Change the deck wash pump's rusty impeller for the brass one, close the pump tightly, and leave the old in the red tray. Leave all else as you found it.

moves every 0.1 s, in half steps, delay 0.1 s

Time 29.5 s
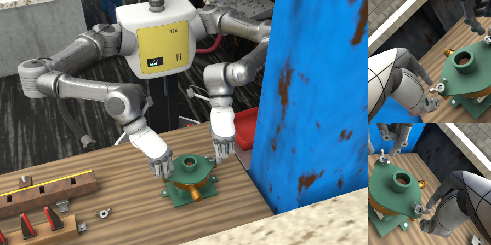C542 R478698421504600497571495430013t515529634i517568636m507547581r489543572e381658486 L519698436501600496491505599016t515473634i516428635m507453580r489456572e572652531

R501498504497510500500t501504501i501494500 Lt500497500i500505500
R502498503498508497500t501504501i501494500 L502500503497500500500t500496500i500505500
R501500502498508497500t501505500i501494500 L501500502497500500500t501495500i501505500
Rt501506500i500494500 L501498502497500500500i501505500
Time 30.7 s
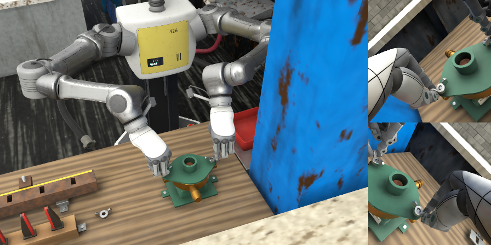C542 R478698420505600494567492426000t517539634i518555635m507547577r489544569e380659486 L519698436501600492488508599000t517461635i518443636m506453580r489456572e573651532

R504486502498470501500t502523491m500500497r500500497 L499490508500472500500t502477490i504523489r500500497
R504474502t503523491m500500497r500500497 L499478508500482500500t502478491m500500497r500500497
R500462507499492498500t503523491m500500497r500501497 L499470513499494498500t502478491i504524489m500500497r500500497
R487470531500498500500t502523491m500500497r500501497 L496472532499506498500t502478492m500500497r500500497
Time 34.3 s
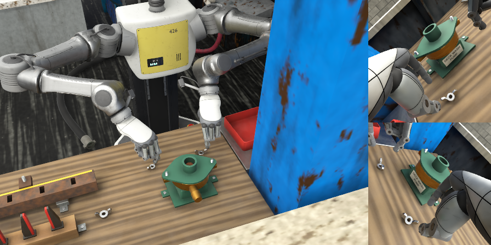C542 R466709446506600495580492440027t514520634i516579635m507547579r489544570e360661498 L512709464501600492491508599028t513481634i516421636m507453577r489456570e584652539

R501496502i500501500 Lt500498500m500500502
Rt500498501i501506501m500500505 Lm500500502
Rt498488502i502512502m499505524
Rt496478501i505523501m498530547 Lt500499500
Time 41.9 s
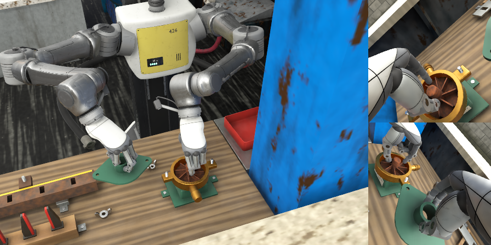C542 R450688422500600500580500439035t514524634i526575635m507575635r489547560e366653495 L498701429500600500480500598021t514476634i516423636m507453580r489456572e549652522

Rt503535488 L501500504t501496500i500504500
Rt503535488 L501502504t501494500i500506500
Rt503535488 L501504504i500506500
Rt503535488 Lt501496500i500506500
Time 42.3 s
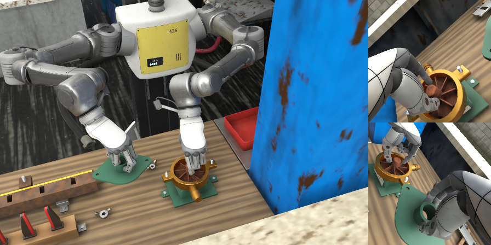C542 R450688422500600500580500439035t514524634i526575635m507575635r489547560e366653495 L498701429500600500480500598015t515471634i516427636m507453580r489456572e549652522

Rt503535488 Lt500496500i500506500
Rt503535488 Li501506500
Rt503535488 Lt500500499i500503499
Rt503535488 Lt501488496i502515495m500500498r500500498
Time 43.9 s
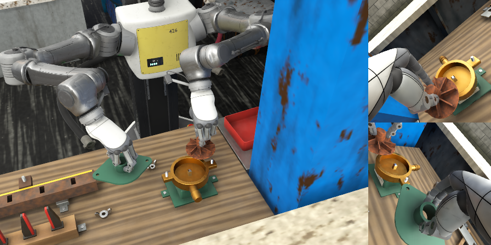C542 R450688422500600500580500439035t514524634i526575635m507575635r489547560e366653495 L508688445500600499476501597007t516467634i517434635m507452569r489455561e563642530

Rt503535488 L566498598502490499500t504467486r499499499
Rt503535488 L570500593502490499500t504467486
Rt503535488 L577502588503490500500t504467486
Rt503535488 L581504585503490500500t504467486
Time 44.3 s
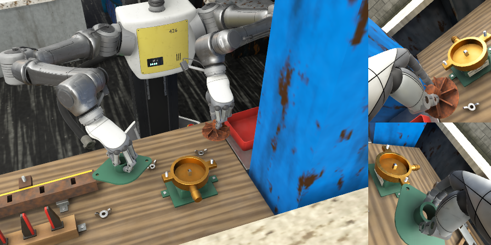C542 R450688422500600500580500439035t514524634i526575635m507575635r489547560e365653495 L523688466500600499468501595008t516467634i517434635m507451568r488454560e585639545

Rt503535488 L587506578503490500500t504467486
Rt503535488 L591510573503490500500t504467486
Rt503535488 L590512569503490500500t504467486
Rt503536488 L589512567502490499500t504467486
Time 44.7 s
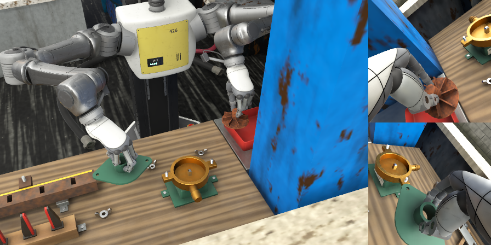C542 R450688422500600500580500439035t514524634i526575635m507575635r489547560e365653495 L541691481499600499462501592008t516467634i517434635m507451568r488454560e600640560

Rt503536488 L579520557502492499500t504467486
Rt503536488 L560534543502494499500t504467486
Rt503536488 L537542528t504467486
Rt503536488 L516538513502498499500t504467486
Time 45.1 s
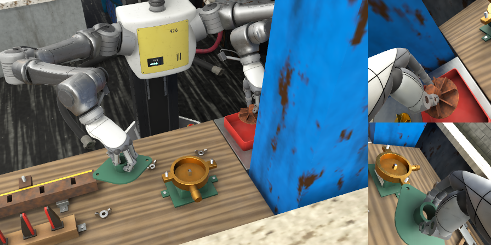C542 R450687422500600500580500439035t514524634i526575635m507575635r489547560e365653495 L553696489500600499458500591008t516467634i517434635m507451568r488454560e607642571

Rt503536488 L506524505t504467486
Rt503536488 Lt504467486
Rt503536488 L501498504500498500500t504467486
Rt503536488 Lt504467486
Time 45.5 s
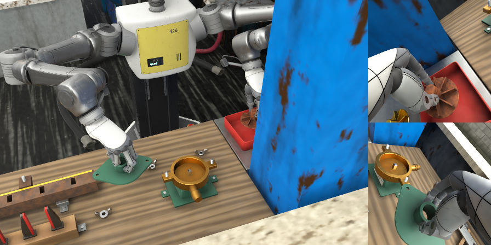C542 R450688422500600500580500439035t514524634i526575635m507575635r489547560e365653495 L555701490500600500457500590008t516467634i517434635m507451568r488454560e609645572

Rt503536488 Lt504467486
Rt503536488 L500506503t504467486
Rt503536487 L500522503t504467486
Rt503536487 L500538503t504467486
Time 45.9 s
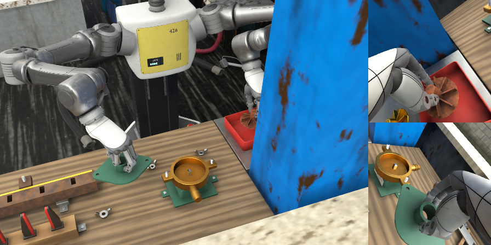C542 R450688422500600500580500439035t514524634i526575635m507575635r489547560e366653495 L554704490500600500457500590008t516467634i517434635m507451568r488454560e609646571

Rt503536488 L500542503t504467486
Rt503535488m499482493 L500538503t504467486
Rt503535488 L500528503t504467486
Rt503536488 L501522504t504467486
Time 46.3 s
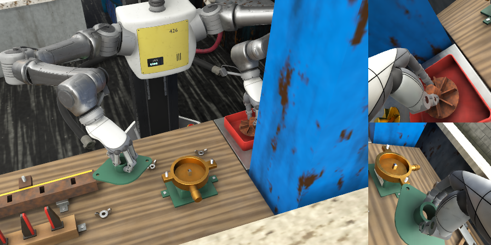C542 R450688422500600500580500439035t514524634i526575635m507575635r489547560e366653495 L554712490500600500457500590008t516467634i517434635m507451568r488454560e609650570

Rt503536488 L501518504t504467486
Rt503536487 L502512503t504467486
Rt503536487 Lt504467486
Rt503536488 Lt504467486
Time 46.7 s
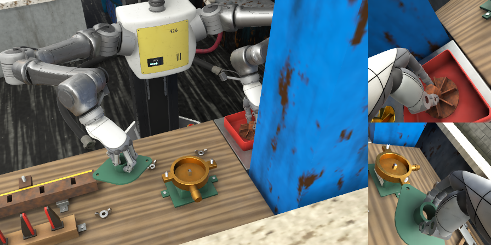C542 R450688422500600500580500439035t514524634i526575635m507575635r489547560e366653495 L554715490500600500457500590008t516467634i517434635m507451568r488454560e609651570

Rt503536488 Lt504467486
Rt503535488 Lt504467486
Rt503536487 L500498503t502482495i503517494
Rt503536487 Lt500501500i500501500
Rt503536487 Li500499500
Rt503536488
Rt503535488 Lt500500499i500500499
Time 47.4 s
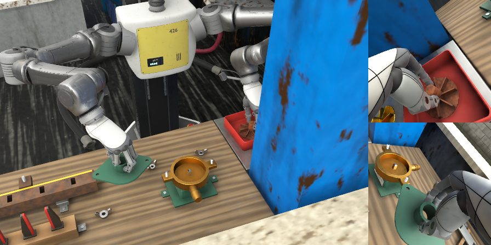C542 R450688422500600500580500439035t514524634i526575635m507575635r489547560e366653495 L554715490500600500457500590011t515469634i517432636m507451568r488454560e609651570

Rt503535488 Li500500499
Rt503536487 L500486503t500504500i500496500m500500501r500500501
Rt503536487 L500464503t499508500i500490500m500500502r500502505
Rt503536488 L516448508t499510500i500488500m500501507r501503507
Rt503535488 L544442518500502500500t499508500i500491500r501502507
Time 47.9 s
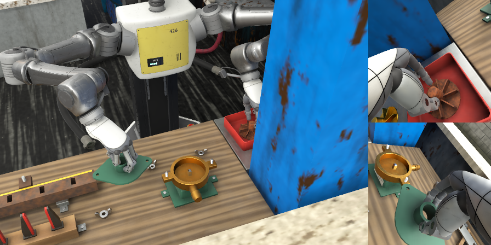C542 R450688422500600500580500439035t514524634i526575635m507575635r489547560e366653495 L555710490500600500457500590023t514477633i517423635m507452571r489456565e610649571

Rt503535488 L571454528m499500507r500501506
Rt503536487 L593476535t500501501m499500506r500500504
Rt503536487 L604494540
Rt503536488 L606500540500502500500
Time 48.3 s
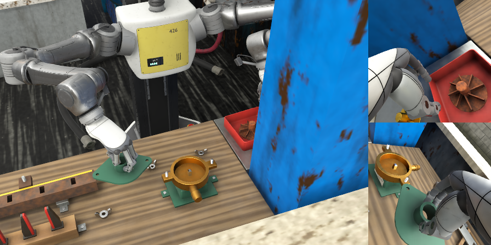C542 R450688422500600500580500439035t514524634i526575635m507575635r489547560e366653495 L573704496500600500458500591029t513480634i517418635m506453579r489457571e616648589

Rt503535488 L604498540r500500501
Rt503536488 L602498538
Rt503536487 L590504534
Rt503536487 L572516530500502500500
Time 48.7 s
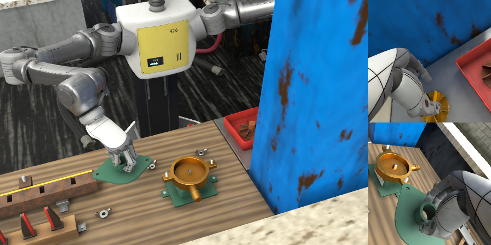C542 R450688422500600500580500439035t514524634i526575635m507575635r489547560e366653495 L593704504500600500459500591029t514480634i517418635m506453579r489457571e619649607

Rt503536487 L548524520e502502530
Rt503536488 L525528512
Rt503536488 L508522504
Rt503536488 L500512503
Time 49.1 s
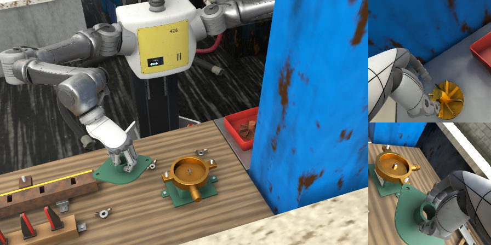C542 R450688422500600500580500439035t514524634i526575635m507575635r489547560e366653495 L600709506500600500459500591029t514480634i517418635m506453579r489457571e619650611

Rt503536487
Rt503536487
Rt503536488
Rt503536488
Rt503536487
Rt503536487 L498498501
Rt503536488
Rt503536488 L498498501
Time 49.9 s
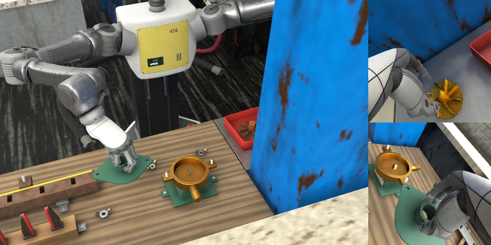C542 R450688422500600500580500439035t514524634i526575635m507575635r489547560e366653495 L600710506500600500459500591029t514480634i517418635m506453579r489457571e620650611

Rt503536488
Rt503536487
Rt503536487 L500500503t501498500i500501500
Rt503536488 L500506503t501495500i500504500
Rt503536488 L498514504t501495500
Rt503536488 L497516502t501495500i500504500m500500501
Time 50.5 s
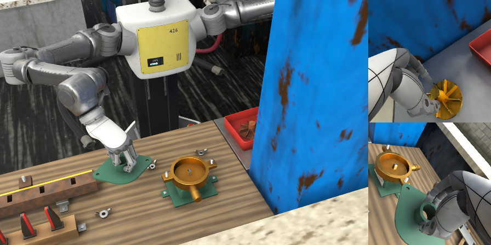C542 R450688422500600500580500439035t514524634i526575635m507575635r489547560e366653495 L600712506500600500459500591023t514476634i517421635m506453579r489457571e620651611

Rt503536487 L497516502t501496500i500504500
Rt503536487 L500516503498502501500t501496500
Rt503536488 L500516503t501496500i500504500
Rt503536488 L500510503t501496500i500504500
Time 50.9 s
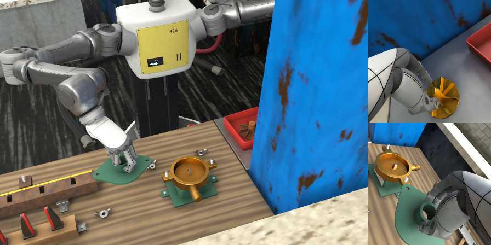C542 R450688422500600500580500439035t514524634i526575635m507575635r489547560e366653495 L600715506500600500460500592017t515472634i517424635m506453580r489457571e620651611

Rt503536488 Lt501496500i499504500
Rt503536487 Lt501496500i499504500
Rt503536487 Lt501496500i500504500
Rt503536488 Lt500501500i500505500
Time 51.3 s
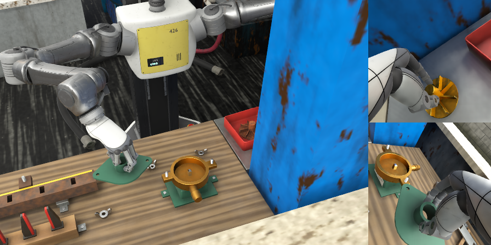C542 R450688422500600500580500439035t514524634i526575635m507575635r489547560e366653495 L599716506500600500460500592011t515468635i516429635m506453580r489457571e620652611

Rt503536488 L501498502i500505500
Rt503536488 Lt501497499i500501499
Rt503536487 L500494503t502484496i502512496m500500498r500500498
Rt503536487 L500474503t503471490i504524490m500500496r500500497
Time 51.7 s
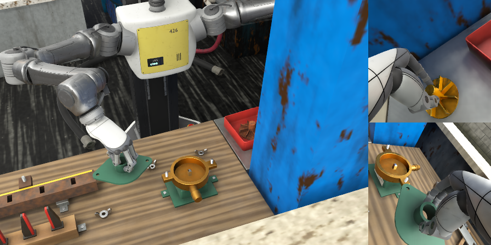C542 R450688422500600500580500439035t514524634i526575635m507575635r489547560e366653495 L600716506500600500460500592010t515469634i517432635m506453580r489457571e620652611

Rt503536488 L498448501t504464485i506532485r500500497
Rt503536488 L496416501t504466485m500500497r500500497
Rt503536488 L485398496t503467486i506532485m500500497r500500497
Rt503536487 L459402483500498500500t503467486m500500497r500500497
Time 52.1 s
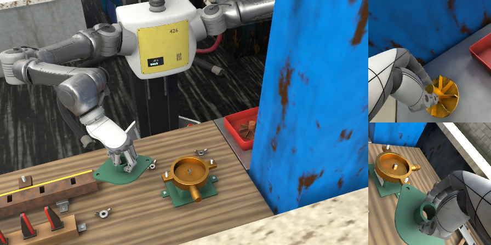C542 R451687422500600500580500439035t514524634i526575635m507575635r489547560e366653495 L599702506500600500460500592007t516465634i517432635m507452576r489457567e619649612

Rt503536487 L432424469t503467486m500500497r500500497
Rt503536488 L411454457500496500500t503467486m500500497r500499497e485480413
Rt503536488 L399476451500496500500t503467486m500500497r500499497e480484399
Rt503536488 L395488452499496498500t503467486m500500497r500499497e473486392
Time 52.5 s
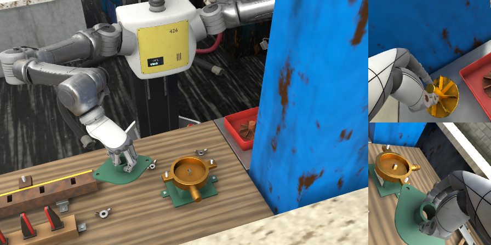C542 R450688422500600500580500439035t514524634i526575635m507575635r489547560e366653495 L582692497499600500458500591007t516465634i518432635m507452572r489456563e616645596

Rt503536487 L395490452500496500500t503467486m500500497r500499498e466484392
Rt503536487 L396488453500494500500t503467486m500499497e457486391
Rt503536488 L396486453t503467486r500498499e451488392
Rt503536488 L395488452499496498500t503467486e445488394
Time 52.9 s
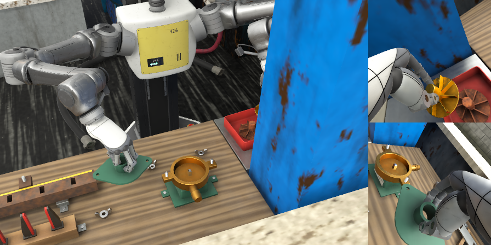C542 R450688422500600500580500439035t514524634i526575635m507575635r489547560e366653495 L563691488500600500455500589007t516465634i518432635m507451568r489455561e611642580

Rt503536488 L397490450498496501500t503467486e436486398
Rt503536487 L398490452498496501500t503467486
Rt503536487 L398488452500496500500t503467486
Rt503536488 L400488448499496498500t503467486
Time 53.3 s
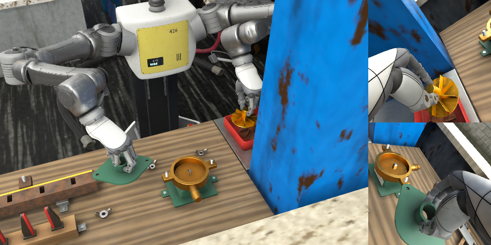C542 R450688422500600500580500439035t514524634i526575635m507575635r489547560e366653495 L539689476500600501452499588007t516465634i518432635m507451568r489453560e594638555

Rt503536488 L404490443497496500500t503467486
Rt503536488 L411492436498496501500t503467486
Rt503536487 L416492429498496501500t503467486
Rt503536487 L425492421498496501500t503467486
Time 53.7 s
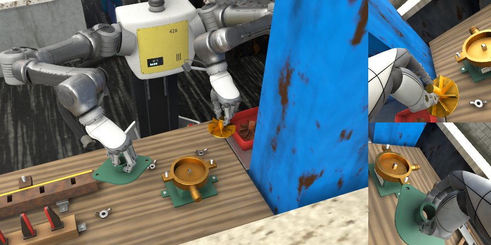C542 R450688422500600500580500439035t514524634i526575635m507575635r489547560e366653495 L520688462500600501449499586007t516465634i518432635m507451568r489453560e576637539

Rt503536488 L430492415497496500500t503467486
Rt503536488 L437494410497496500500t504467486
Rt503536488 L441496409497496500500t504467486
Rt503536487 L449496414496496501500t504467486
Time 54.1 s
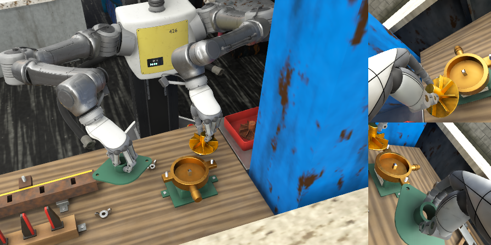C542 R450688422500600500580500439035t514524634i526575635m507575635r489547560e366653495 L506688443500600502446499584007t516465634i518432635m507451568r489453560e554640527

Rt503536487 L457496425t504467486
Rt503536488 L468506444496498501500t504467485
Rt503536488 L479518463t504467485
Rt503536488 L493526483t504467486
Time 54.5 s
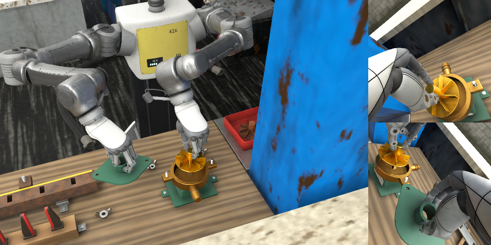C542 R450688422500600500580500439035t514524634i526575635m507575635r489547560e366653495 L497690430500600501445499583007t516465634i518432635m507451568r489453560e537644522

Rt503536487 L501526494t504467486
Rt503536487 L504514502t504467486
Rt503536488 Lt504467486
Rt503536488 Lt504467486
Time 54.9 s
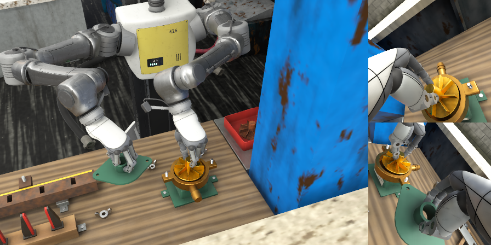C542 R450688422500600500580500439035t514524634i526575635m507575635r489547560e366653495 L497695429500600500445500583007t516465634i518432635m507451568r489453560e537646521

Rt503536488 Lt504467486
Rt503536487 Lt504467486
Rt503536487 Lt504467486
Rt503536488 L503494505t504467486
Rt503536488 L505494507t504467486
Rt503536488 Lt504467486
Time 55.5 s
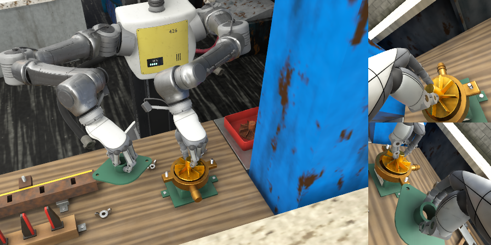C542 R450688422500600500580500439035t514524634i526575635m507575635r489547560e366653495 L498695429500600500445500583007t516465634i518432635m507451568r489453560e537646521

Rt503536487 Lt504467486
Rt503536487 Lt504467486
Rt503536488 Lt504467485
Rt503536488 L502496506t504467485
Rt503536488 L500498507t504467486
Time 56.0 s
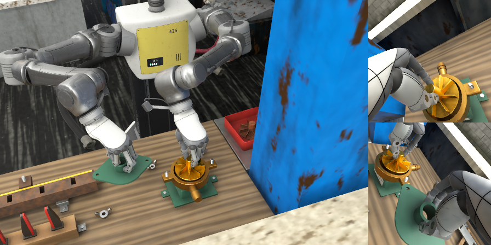C542 R450688422500600500580500439035t514524634i526575635m507575635r489547560e366653495 L498695429500600500445500583007t516465634i518432635m507451568r489453560e537646521

Rt503536487 L500502507500502500500t504467486
Rt503536487 L502504506t504467486
Rt503536488 L503506505t504467486
Rt503536488 L502506503t504467486
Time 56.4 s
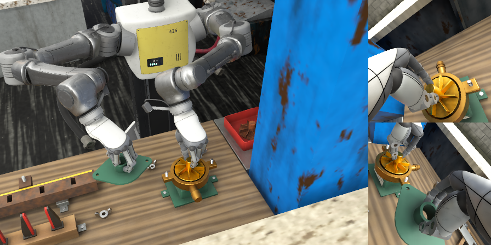C542 R450688422500600500580500439035t514524634i526575635m507575635r489547560e366653495 L498696429500600500446500584007t516465634i518432635m507451568r489453560e538647521

Rt503536488 L501506504t504467486
Rt503536487 L501506504t504467485
Rt503536487 L501506504t504467485
Rt503536488i497481495 L501508504t504467486
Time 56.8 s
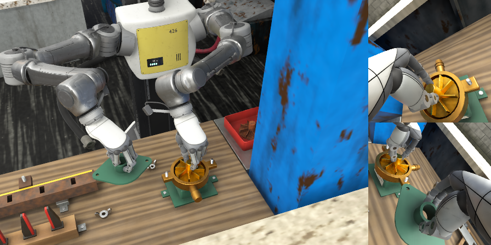C542 R450688422500600500580500439035t514524634i526575635m507575635r489547560e366653495 L498699429500600500446500584007t516465634i518432635m507451568r489453560e538648521

Rt503536488 L502508506t504467486
Rt503536487 L502508506t504467486
Rt503536487 L502506503t504467485
Rt503536487 L502504503t504467485
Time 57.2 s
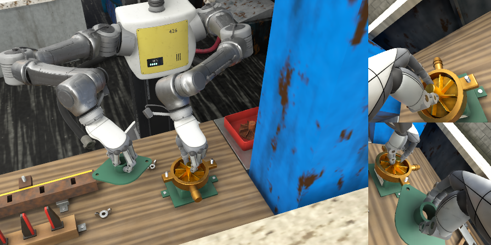C542 R450688422500600500580500439035t514524634i526575636m507575635r489547560e366653495 L498702429500600500446500584007t516465634i518432635m507451568r489453560e539649521

Rt503536487 Lt504467485
Rt503536487 Lt504467485
Rt503536488 Lt504467485
Rt503536488 Lt504467485
Rt503536487 L503502505t503478492i503522492
Rt503536487 L503500505t500495499i500505499
Rt503536487 Lt500501500i500499500
Rt503536488
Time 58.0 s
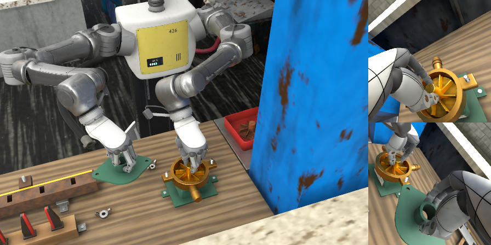C542 R450688422500600500580500439035t514524634i526575636m507575635r489547560e366653495 L498702429500600500446500584009t516466634i517431635m507451568r489453560e539650521

Rt503536488
Rt503536487 L501498504t500500499i500499500
R506492505t503536487 L501490504t499503500i500497500
R522492507t503536487 L501472504t499509500i500491500m500501505r500502504
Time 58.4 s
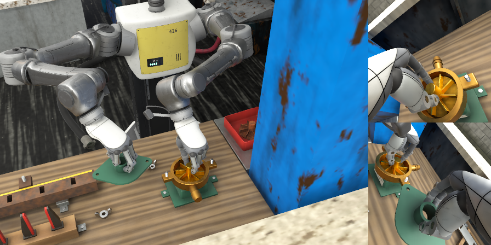C542 R450688422500600500580500439035t514524634i526575636m507575635r489547560e366653495 L498702429500600500446500584011t516468634i518430635m507451568r489453560e539650521

R547492511t503536488 L504454512500504500500t498512500i499489500m500502508r500501506
R572492515t503536488 L514450534497514500500t499508500i499492500m500502508r500501506
R589492518t503536487e554500469 L525458560496524498500i499498500m500500506r500501506
R600492520t503536487e563498468 L534474579494532499500m500500504r500502505
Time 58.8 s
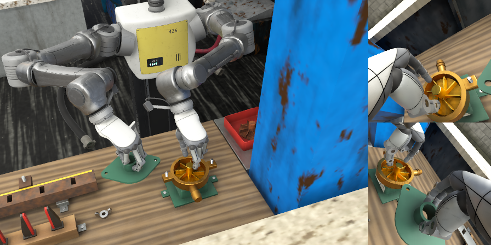C542 R458688423500600501580500439035t514524634i526575636m507575635r489547560e370653492 L499695432500600499449501586026t514478634i517419635m507453575r489455566e543645522

R603492521t503536487e569498469 L535490588497536500500m500500503
R601494519t503535488e573500471 L533498589497538500500m500500502
R596494518t503535488e574500473 L533500589497538500500r500500501
R588494517t503536488e570498478 L533504589497538500500
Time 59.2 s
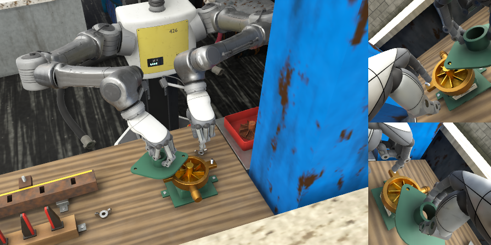C542 R479688426500600501580501439035t514524634i526575636m507575635r489547560e384652486 L505692448501600495471505596026t514479634i516420635m507453580r489457571e566642531

R575494516t503536487 L531520583497536500500
R558498513t503536487 L524552562497526500500
R541506510t503535488 L514578537500516500500
R523516506t503535488 L504582517
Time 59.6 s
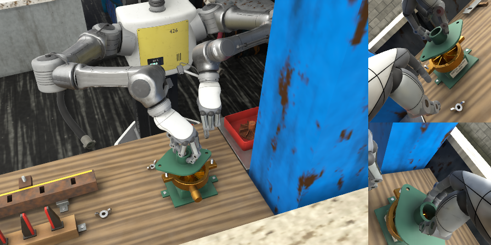C542 R495688429500600500580501439035t514524634i526575636m507575635r489547560e396652482 L512697463500600491495509599026t514479634i516420635m507453580r489457571e583644541

R510516503t503536488 L499568506
R501506504t502536487 L498550504
R499496506t502536487 L501532504
Rt502535488 L501512504
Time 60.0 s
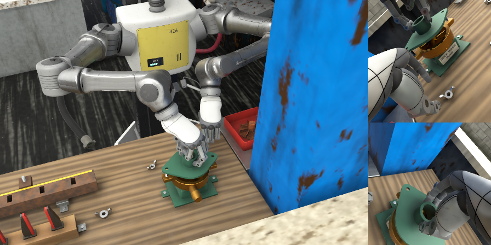C542 R498692429500600500580500439035t514524634i526575636m507575635r489547560e398654481 L512712465500600492498508600026t514479634i516420635m507453580r489457571e585652540

Rt502535488
Rt502536487 L500498503
Rt502536487
Rt502536488
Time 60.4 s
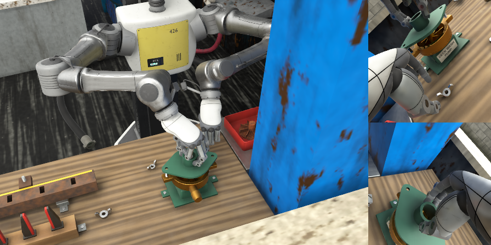C542 R498692430500600500580500439035t514524634i526575636m507575635r489547560e398654481 L512714465500600492498508600026t514479634i516420635m507453580r489457571e586653540

Rt502535488
R500494503t502535487 L498498501
Rt502536487
Rt502536488
R500492503t502535488
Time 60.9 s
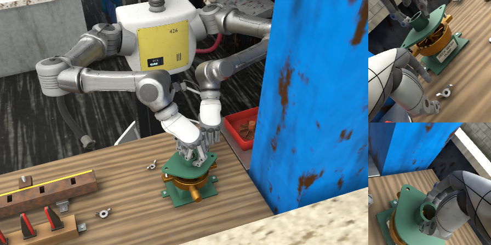C542 R498692430500600500580500439035t514524634i526575636m507575635r489547560e398654481 L512714465500600492498508600026t514479634i516420635m507453580r489457571e585653540

Rt502535488
Rt502535487
R500494503500498500500t502536487
R500498503t502535488
R500502503t502535488
R500504503t502535488
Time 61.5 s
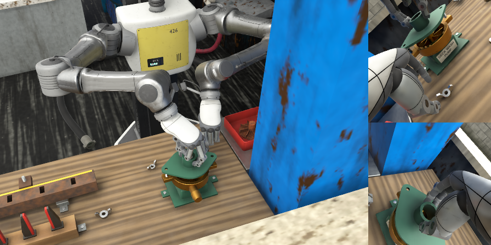C542 R498692429500600500580500440035t514524634i526575636m507575635r489547560e397654481 L512714465500600492498508600026t514479634i516420635m507453580r489457571e585653540

R500504503t502535488
R501504504t502535488
R501506504t502535488
R501506504t502535488
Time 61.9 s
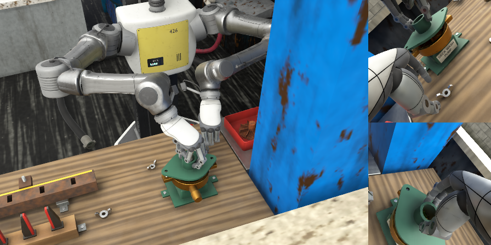C542 R498694429500600500580500440035t514524634i526575636m507575635r489547560e397655481 L512714465500600492498508600026t514479634i516420635m507453580r489457571e585653540

R500506503t502535488
R500506503t502535488
R500506503t502535488
R502504503t502535488
